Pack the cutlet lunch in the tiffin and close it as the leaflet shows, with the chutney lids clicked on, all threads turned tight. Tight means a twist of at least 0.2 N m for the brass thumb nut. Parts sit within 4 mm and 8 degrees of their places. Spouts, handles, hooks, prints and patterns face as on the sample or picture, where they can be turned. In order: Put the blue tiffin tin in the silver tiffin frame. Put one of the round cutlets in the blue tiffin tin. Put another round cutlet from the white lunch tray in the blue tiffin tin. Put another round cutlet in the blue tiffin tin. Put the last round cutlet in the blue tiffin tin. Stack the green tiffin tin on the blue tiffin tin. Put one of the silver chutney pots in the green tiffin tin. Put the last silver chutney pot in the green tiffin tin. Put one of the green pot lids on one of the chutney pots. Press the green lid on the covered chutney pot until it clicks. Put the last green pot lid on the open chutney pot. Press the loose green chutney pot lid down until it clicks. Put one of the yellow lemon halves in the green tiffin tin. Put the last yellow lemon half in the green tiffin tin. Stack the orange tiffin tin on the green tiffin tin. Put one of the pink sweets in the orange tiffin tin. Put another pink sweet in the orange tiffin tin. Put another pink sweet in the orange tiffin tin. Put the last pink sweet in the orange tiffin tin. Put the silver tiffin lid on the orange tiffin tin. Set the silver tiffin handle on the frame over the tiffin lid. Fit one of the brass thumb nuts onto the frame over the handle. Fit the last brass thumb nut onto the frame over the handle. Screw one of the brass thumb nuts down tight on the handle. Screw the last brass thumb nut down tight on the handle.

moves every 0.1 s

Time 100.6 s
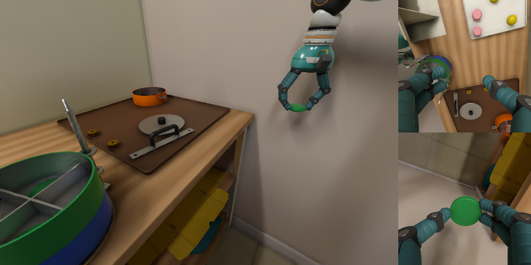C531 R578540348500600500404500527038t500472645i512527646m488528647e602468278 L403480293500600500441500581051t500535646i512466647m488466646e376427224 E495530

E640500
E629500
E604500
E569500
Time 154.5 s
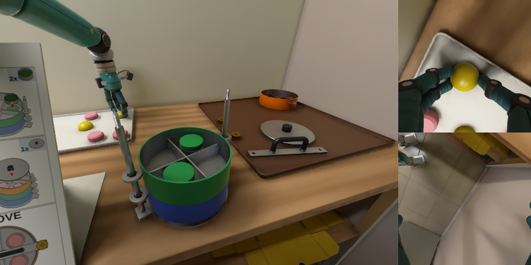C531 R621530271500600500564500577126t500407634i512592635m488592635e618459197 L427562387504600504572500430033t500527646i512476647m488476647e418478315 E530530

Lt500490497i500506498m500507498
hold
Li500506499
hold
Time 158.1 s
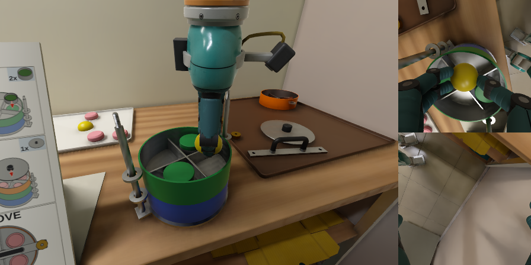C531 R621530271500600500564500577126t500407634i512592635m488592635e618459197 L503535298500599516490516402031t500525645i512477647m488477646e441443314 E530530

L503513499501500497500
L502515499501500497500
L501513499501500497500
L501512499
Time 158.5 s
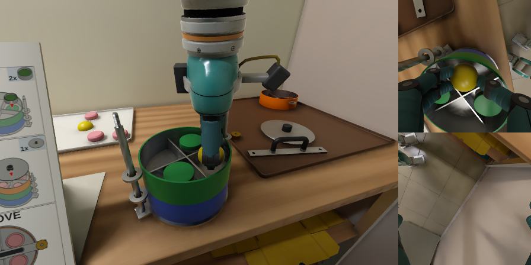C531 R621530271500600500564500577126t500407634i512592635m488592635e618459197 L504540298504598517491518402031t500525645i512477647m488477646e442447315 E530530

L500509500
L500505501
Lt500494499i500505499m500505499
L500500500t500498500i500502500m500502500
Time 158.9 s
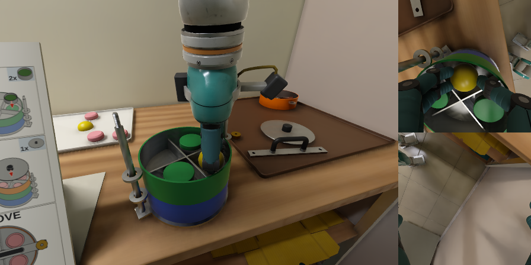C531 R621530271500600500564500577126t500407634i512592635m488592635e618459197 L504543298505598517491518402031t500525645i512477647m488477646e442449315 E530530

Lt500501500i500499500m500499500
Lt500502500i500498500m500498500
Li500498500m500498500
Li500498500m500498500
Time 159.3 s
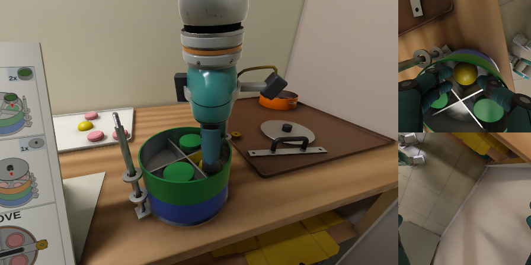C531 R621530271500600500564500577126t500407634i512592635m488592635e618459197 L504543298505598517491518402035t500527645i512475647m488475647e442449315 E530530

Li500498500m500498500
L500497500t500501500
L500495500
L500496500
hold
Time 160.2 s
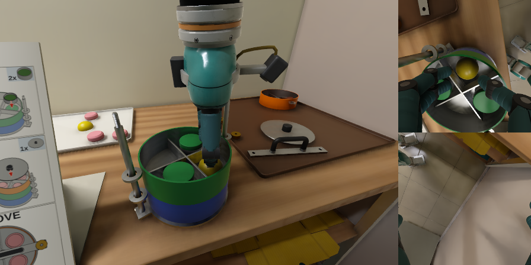C531 R621530271500600500564500577126t500407634i512592635m488592635e618459197 L504537298505598517497517401037t500528645i512473647m488473647e439445314 E530530

L483467510497479497500t500504500i500496500m500496500
L472479519496477497500t500506500i500494500m500494500
L462495526497477498500
L457505529497478498500e453504490
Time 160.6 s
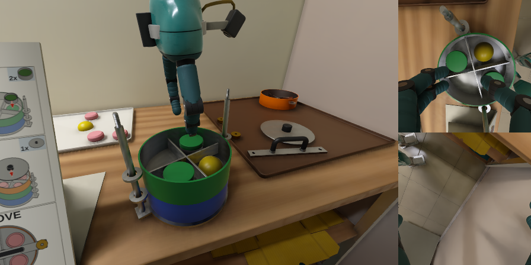C531 R621530271500600500564500577126t500407634i512592635m488592635e618459197 L495528304504599514525513404045t500532645i512470647m488469647e422441312 E530530

L457508528497480498500e455503487
L458509528498480498500
L457510528498480498500
L457510528498480499500
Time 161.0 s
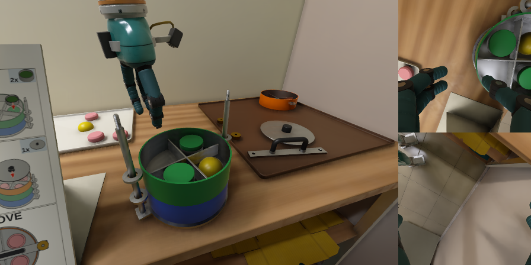C531 R621530271500600500564500577126t500407634i512592635m488592635e618460197 L474532318503599511557507418049t500534645i512468647m488467647e404444306 E530530

L458509529498480499500
L458509529498481499500
L457509529498481499500
L458510528498480499500
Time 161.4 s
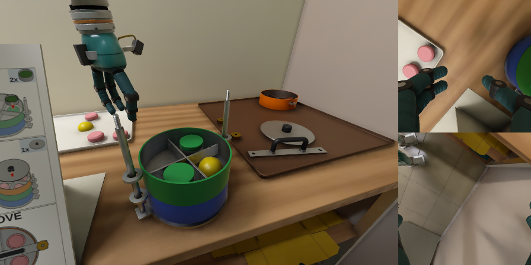C531 R621530271500600500564500577126t500407634i512592635m488592635e618459197 L458536329502600508576504435049t500534645i512468647m488467647e392447299 E530530

L458510528498480499500
L458509528498480499500e491501493
L458508528498480500500
L458508529498480500500
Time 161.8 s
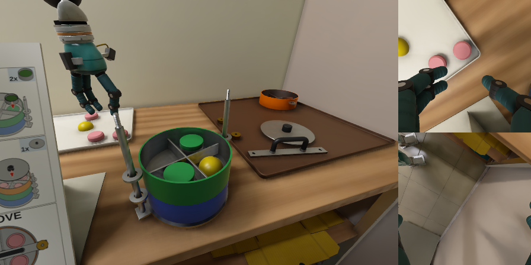C531 R621530271500600500564500577126t500407634i512592635m488592635e618459197 L438540343501600505594500465049t500534645i512468647m488467647e387447296 E530530

L457509528498480500500
L458510528499481500500
L458510528499481500500
L460511527498480500500
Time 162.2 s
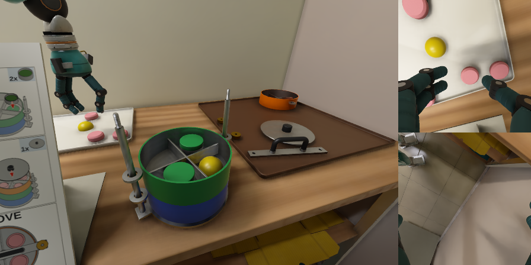C531 R621530271500600500564500577126t500407634i512592635m488592635e618459197 L419544355501600502600499493049t500534645i512468647m488467647e386450296 E530530

L463513525498480500500
L474514518499485501500
L485513511500489501500
L494507505
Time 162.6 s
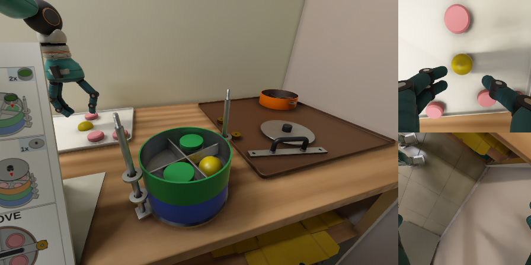C531 R621530271500600500564500577126t500407634i512592635m488592635e618459197 L408550363500600500598500517049t500534645i512468647m488467647e390455300 E530530

L498502501
hold
L500500500
L500501500
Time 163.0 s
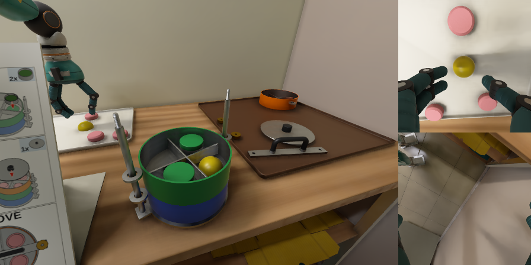C531 R621530271500600500564500577126t500407634i512592635m488592635e618459197 L407551364500600500598500518049t500534645i512468647m488467647e390455300 E530530

L500508500
L500515500e507503506
L500519500499499500500e508506507
L500518501
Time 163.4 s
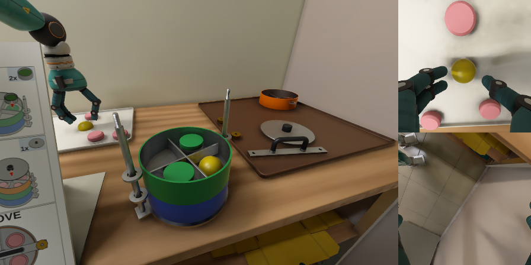C531 R621530271500600500564500577126t500407634i512592635m488592635e618459197 L407557363500600499598500519049t500534645i512468647m488467647e392457302 E530530

L499517500
L500513501
L500508500
hold
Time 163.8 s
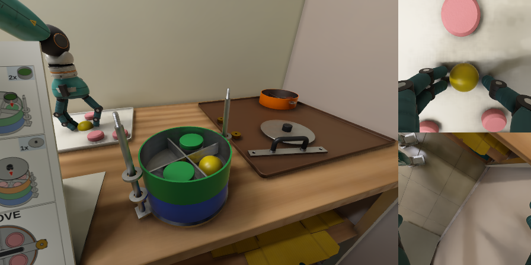C531 R621529271500600500564500577126t500407634i512592635m488592635e618459197 L407562364500600499598500519049t500534645i512468647m488467647e394460304 E530530

hold
Lt500496500i500505500m500504500
Lt500495500m500505500
Li500506500m500505500
Lt500495500i500506500m500505500
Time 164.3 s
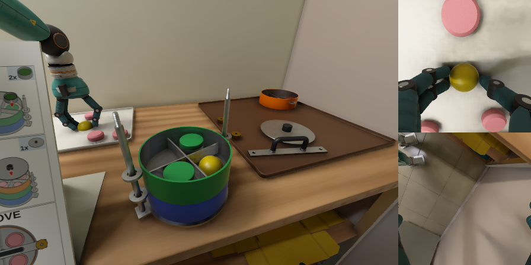C531 R621529271500600500564500577126t500407634i512592635m488592635e618459197 L407561364500600499598500519041t500530645i512472647m488471647e394460304 E530530

Lt500495500i500506500m500505500
Lt500495500i500506500m500505500
Lt500501500i500501500m500505500
Lt500498499i500502499m500501499
Lt500494498i500505498m500503499
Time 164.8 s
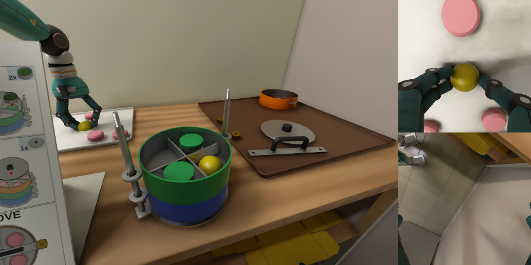C531 R621529271500600500564500577126t500407634i512592635m488592635e618459197 L407561364500600499598500519035t500528646i512475647m488476647e394460304 E530530

Lt500490498i500507498m500504499
Lm500505499
hold
Li500507498m500506498
L501501500
hold
L500500500t500492498
hold
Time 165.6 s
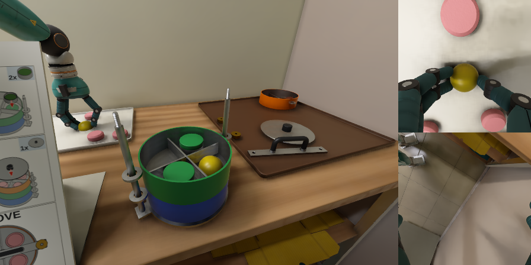C531 R621529271500600500564500577126t500407634i512592635m488592635e618459197 L407561364500600499598500519032t500525645i512476646m488476646e394460304 E530530

L500499500
L500492500500498500500
L502484499500495500500
L514481494500491500500
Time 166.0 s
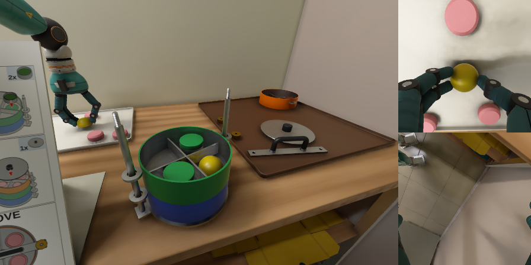C531 R621529271500600500564500577126t500407634i512592635m488592635e618459197 L408557363500600499597500524032t500525645i512476646m488476646e393458303 E530530

L527484488499488500500
L538486483498486500500
L543487481498486500500
L545488480499485500500e507488502
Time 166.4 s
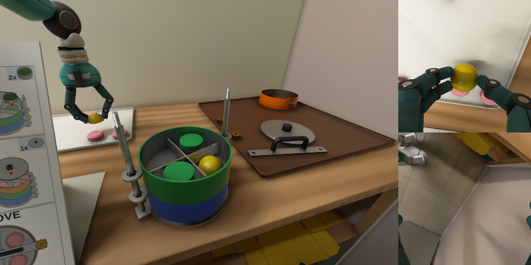C531 R621529271500600500564500577126t500407634i512592635m488592635e618459197 L424551356500600498590501543032t500525645i512476646m488476646e393453302 E530530

L546488479499485500500e510489504
L546487480498485500500e511489504
L545487479498484500500
L545487478498484500500
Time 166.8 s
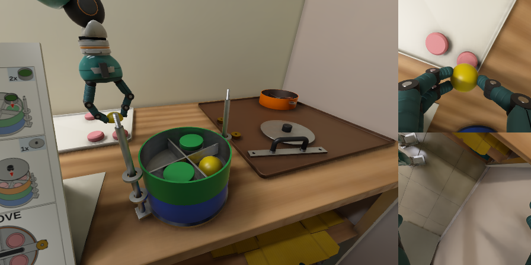C531 R621530271500600500564500577126t500407634i512592635m488592635e618459197 L444546346500600496578502563032t500525645i512476646m488476646e397449304 E530530

L544485477498484500500
L542485475498484500500
L540484472498484501500
L539483470498484501500e516487504
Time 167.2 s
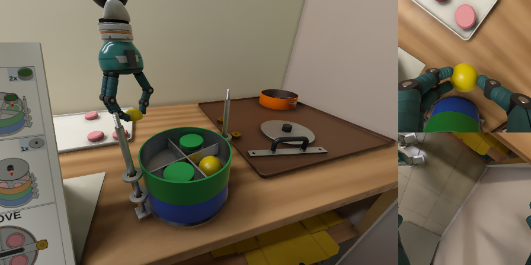C531 R621530271500600500564500577126t500407634i512592635m488592635e618459197 L462539335500600494561505579032t500525645i512476646m488476646e403445306 E530530

L536482468498484500500e516486503
L532481465498484500500
L529481463498484501500
L527481462499484501500
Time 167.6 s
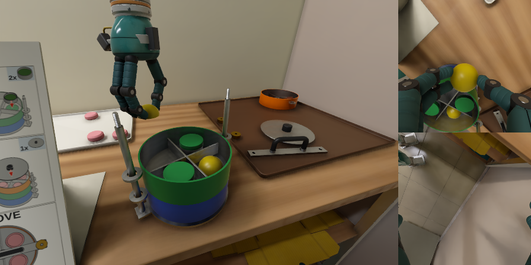C531 R621529271500600500564500577126t500407634i512592635m488592635e618459197 L475530319501600492541507591032t500525645i512476646m488476646e409439307 E530530

L524485460498483501500
L521496462498481501500
L518509468498480501500e520496505
L511518481498485501500e517501506
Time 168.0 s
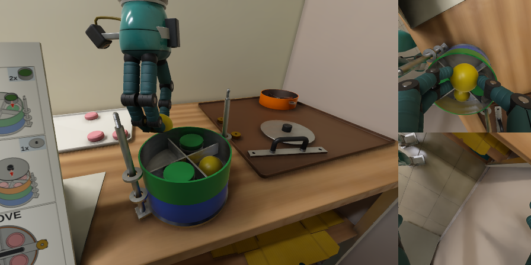C531 R621530271500600500564500577126t500407634i512592635m488592635e618459197 L484531304501600491515509598032t500525645i512476646m488476646e416436308 E530530

L504518493498491500500e510505505
L500512499499495500500
hold
hold
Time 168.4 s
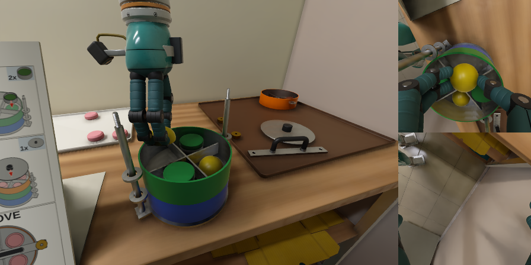C531 R621529271500600500564500577126t500407634i512592635m488592635e618459197 L484535303501599490509510599032t500525645i512476646m488476646e419437309 E530530

L500500500
L500502501
L500507501499500503500
L499511500498500506500
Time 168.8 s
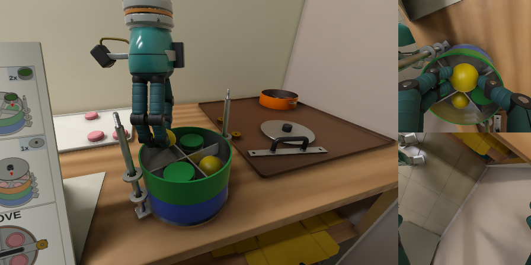C531 R621529271500600500564500577126t500407634i512592635m488592635e618459197 L484537304498599489509511599032t500525645i512476646m488476646e421438310 E530530

L499514500498500506500
L500513500498500505500
L499511500
L499508500
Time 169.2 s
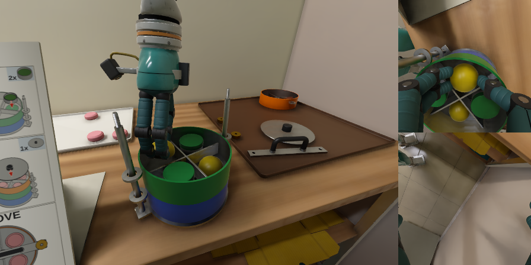C531 R621529271500600500564500577126t500407634i512592635m488592635e618459197 L483542304493599486508514599032t500525645i512476646m488476646e426440312 E530530

L500505500500500501500
Lt500493498i500505499m500504499
Lt500498500i500502500m500501500
Lt500501500i500499500m500499500
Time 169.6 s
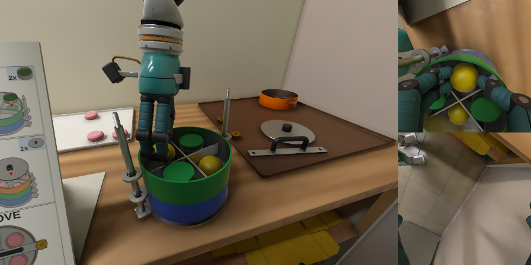C531 R621529271500600500564500577126t500407634i512592635m488592635e618459197 L483543303492599486508514599033t500526646i512476647m488476646e427441312 E530530

Lt500502500i500498500m500498500
Lt500502500i500498500m500498500
Li500498500
L500499500t500501500
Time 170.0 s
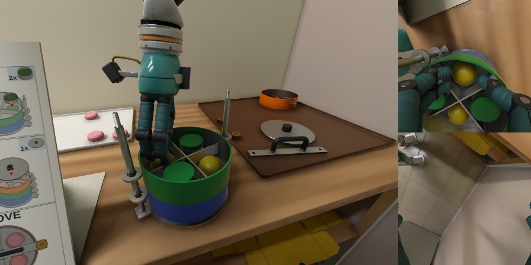C531 R621529271500600500564500577126t500407634i512592635m488592635e618459197 L483542304492599486508514599037t500528646i512474647m488474646e427441312 E530530

L500497500m500499500
L500495500
L500496500
hold
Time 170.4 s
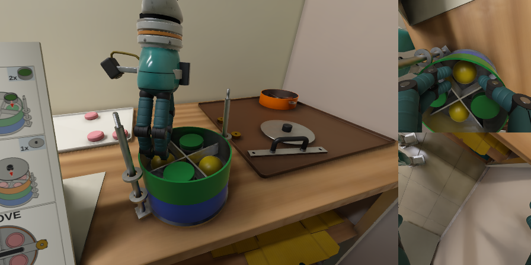C531 R621529271500600500564500577126t500407634i512592635m488592635e618459197 L483541304492599486508514599038t500528646i512473647m488473646e427440312 E530530

hold
L502490499501498500500
L503479501501497499500
L497469509502496499500
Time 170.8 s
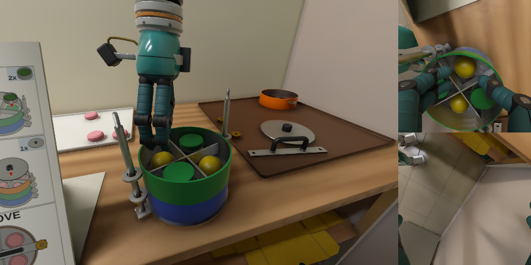C531 R621529271500600500564500577126t500407634i512592635m488592635e618459197 L484535304493599487505513599038t500528646i512473647m488473646e425438311 E530530

L490465518502494500500t500504500i500496500m500496500
L485463525502493500500t500506500i500494500m500494500e476485487
L483463528502493500500t500505500
L483463529503493499500
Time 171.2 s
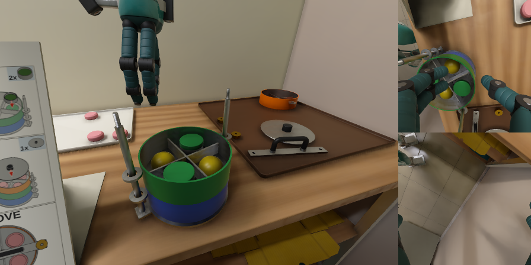C531 R621529271500600500564500577126t500407634i512592635m488592635e618459197 L478519315495599490495509599048t500533646i512468647m488468647e415432306 E530530

L483462529503493499500
L482463529502494500500
L482463529502494500500
L483463529503493500500
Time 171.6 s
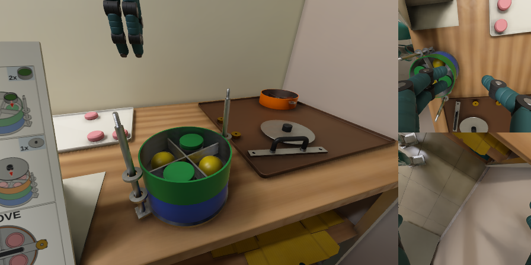C531 R621529271500600500564500577126t500407634i512592635m488592635e618459197 L470503328497600494485506599049t500534646i512468647m488467647e406430301 E530530

L483463529503493499500e492493492
L482463529502493499500e495492493
L482463529502493499500
L483465529503493500500
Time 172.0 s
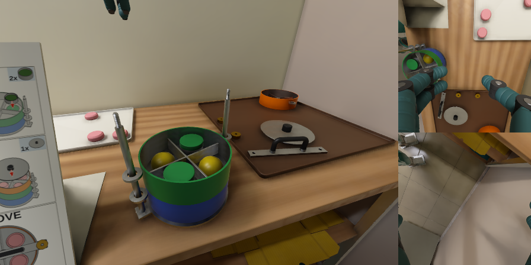C531 R621530271500600500564500577126t500407634i512592635m488592635e618459197 L463487341499600497475503597049t500534646i512468647m488467646e403428298 E530530

L484469527503493500500
L487481521502494499500
L491492514502496499500
L495499507501498500500
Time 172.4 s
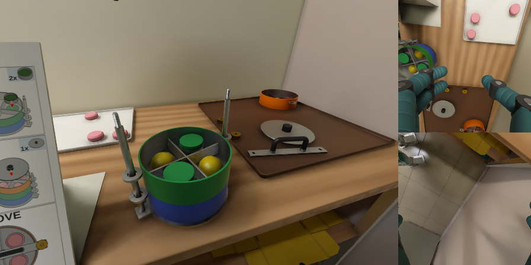C531 R621530271500600500564500577126t500407634i512592635m488592635e618459197 L458480349500600500467501595049t500534646i512468647m488467647e404427298 E530530

L499500503
hold
hold
hold
B500498504
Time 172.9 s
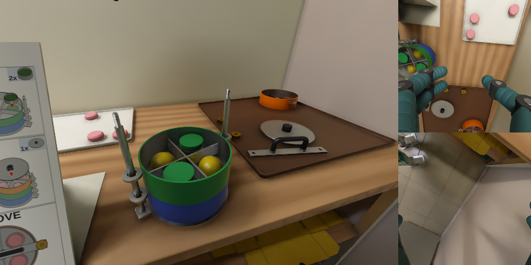C531 R621530271500600500564500577126t500407634i512592635m488592635e618459197 L458480350500600500467500594049t500534646i512468647m488467647e404427298 E530530

B501495511
B501492519
B502489527
B503485535
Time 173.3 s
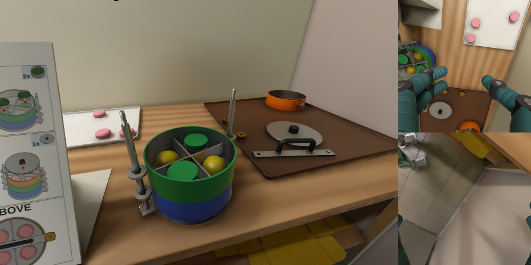C531 R621529271500600500564500577126t500407634i512592635m488592635e618459197 L458480350500600500467500594049t500534646i512468647m488467647e404427298 E530530

B503482542
B504479549
B504476555
B505474561
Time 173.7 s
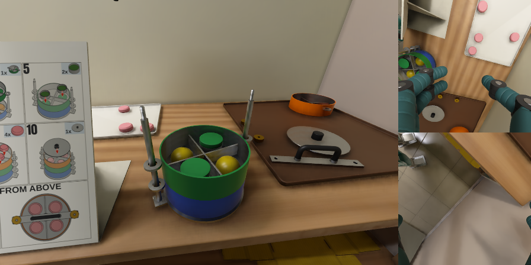C531 R621529271500600500564500577126t500407634i512592635m488592635e618459197 L458480350500600500467500594049t500534646i512468647m488467647e404427298 E530530

B506472566
B507470571
B507468576
B507467578
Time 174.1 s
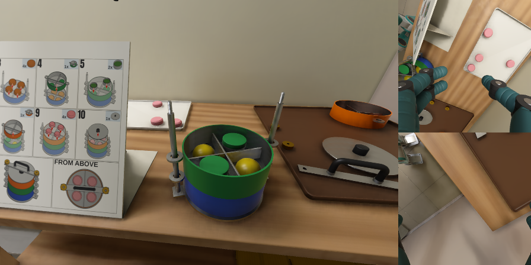C531 R621529271500600500564500577126t500407634i512592635m488592635e618459197 L458480350500600500467500594049t500534646i512468647m488467647e404427298 E530530

B507466580
L500500500 B507466582
B508465584
B508465583
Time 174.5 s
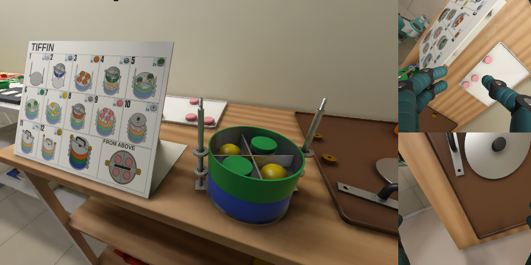C531 R621529271500600500564500577126t500407634i512592635m488592635e618459197 L458480349500600500467500594049t500534646i512468647m488467647e404427298 E530530

B508465583
B507465582
B507466580
B507468577
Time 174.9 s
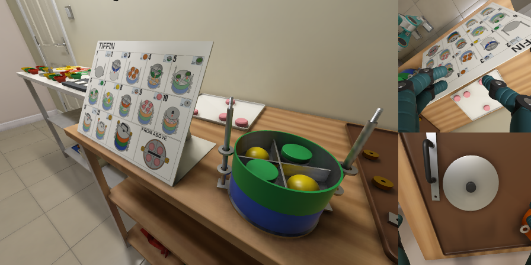C531 R621529271500600500564500577126t500407634i512592635m488592635e618459197 L458480349500600500467500594049t500534646i512468647m488467646e404427298 E530530

B507469573
B506471568
B505473564
B505476558
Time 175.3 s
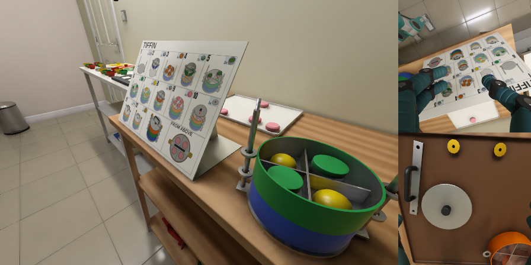C531 R621530271500600500564500577126t500407634i512592635m488592635e618459197 L458480349500600500467500594049t500534646i512468647m488467646e404427298 E530530

B504478552
B503481545
B503483539
B503486531
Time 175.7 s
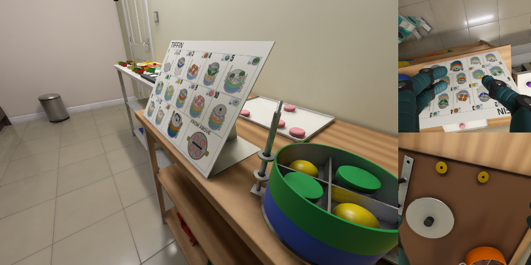C531 R621530271500600500564500577126t500407634i512592635m488592635e618459197 L458480349500600500467500594049t500534646i512468647m488467647e404427298 E530530

B502490523
B501494515
B500497508
hold
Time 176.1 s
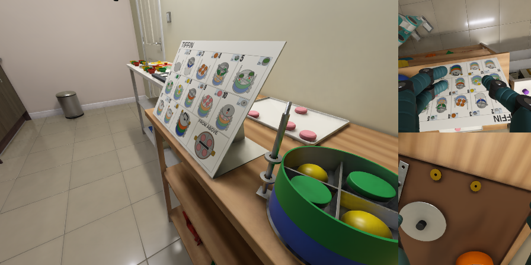C531 R621530271500600500564500577126t500407634i512592635m488592635e618459197 L458480349500600500467500594049t500534646i512468647m488467647e404427298 E530530

hold
hold
hold
E496500
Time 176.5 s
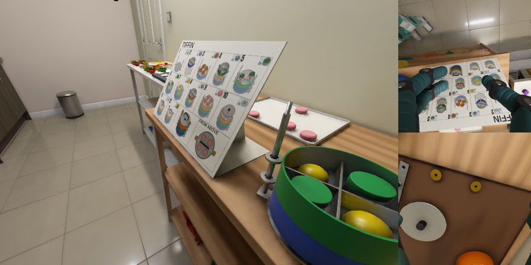C531 R621530271500600500564500577126t500407634i512592635m488592635e618459197 L458480349500600500467500594049t500534646i512468647m488467646e404427298 E530530

E477500
E446500
E413500
E390500
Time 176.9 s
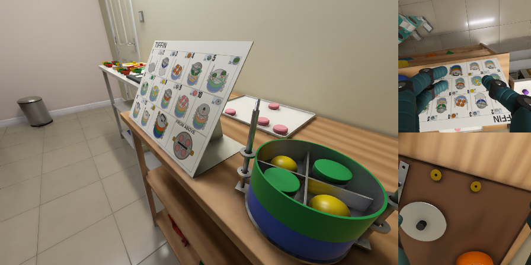C531 R610530292500600500549500587126t500407634i512592635m488592635e621459219 L436480340500600500451500587049t500534646i512468647m488467647e392427280 E520530

E384500
E397500
E428500
hold
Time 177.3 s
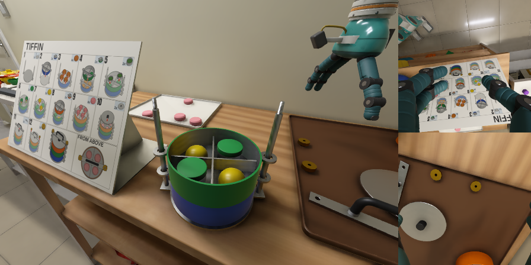C531 R569530334500600500506500600126t500407634i512592635m488592635e611459272 L391480301500600500418500557049t500534646i512468647m488467647e378427228 E494530

hold
hold
hold
hold
hold
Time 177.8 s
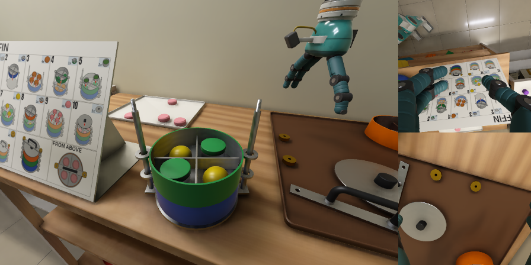C531 R563530337500600500501500600126t500407634i512592635m488592635e608459279 L387480295500600500415500552049t500534646i512468647m488467647e378427221 E491530

R502500500
R510500500500499500500
R520501501500498500500
R533503502500497499500
